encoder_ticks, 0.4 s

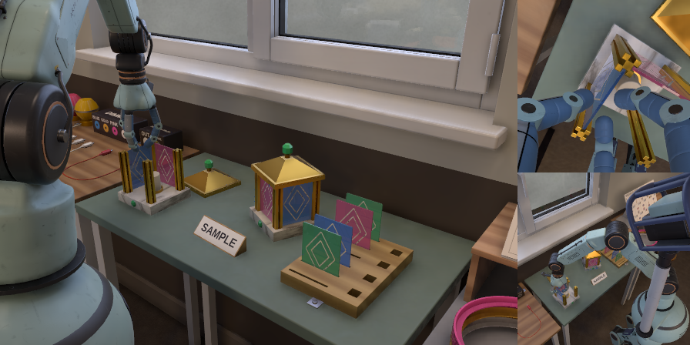R joints -40 39 89 -6 46 133, 407 365 136, -1 1 -100, 2 -100 -1, 22, tips 0 -19 146, 16 10 146, -16 10 147. Torso joints 277. Base. Camera -244 -576 547, 69 60 -41, 65 -76 -1
1590,2491,3063,1984,2571,3559,22,0,-19,146,16,10,146,-16,10,147,277,0,0,2048

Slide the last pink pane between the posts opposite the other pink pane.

1619,2416,3144,1987,2563,3491,22,0,-19,146,16,10,146,-16,10,147,277,0,0,2048
